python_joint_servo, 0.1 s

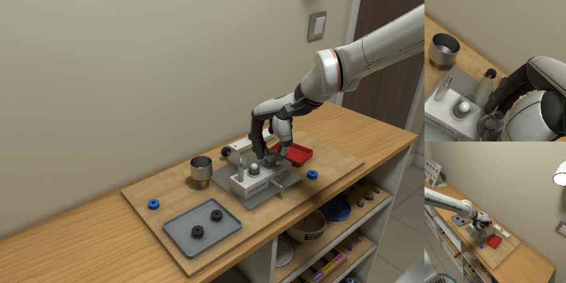R joints 6 -5 131 10 19 -25, 556 -18 101, 1 0 -100, 100 1 1, 28, tips 22 40 177, 33 87 178, 9 91 178, -14 57 87, -30 57 78. Torso joints 504. Base. Camera 63 507 577, 70 -49 -52, -59 -81 -4
arm.servo_j([0.113, -0.093, 2.293, 0.175, 0.339, -0.430])
arm.gripper.move(0.028)
arm.move_thumb(0.022, 0.040, 0.177)
arm.move_index(0.033, 0.087, 0.178)
arm.move_middle(0.009, 0.091, 0.178)
arm.move_ring(-0.014, 0.057, 0.087)
arm.move_little(-0.030, 0.057, 0.078)
torso.move(0.504)
base.move(0.000, 0.000, 0.000)

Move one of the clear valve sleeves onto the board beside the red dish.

arm.servo_j([0.112, -0.104, 2.282, 0.149, 0.364, -0.415])
arm.gripper.move(0.013)
arm.move_thumb(0.022, 0.046, 0.175)
arm.move_index(0.033, 0.085, 0.178)
arm.move_middle(0.009, 0.087, 0.177)
arm.move_ring(-0.014, 0.058, 0.085)
arm.move_little(-0.029, 0.057, 0.078)
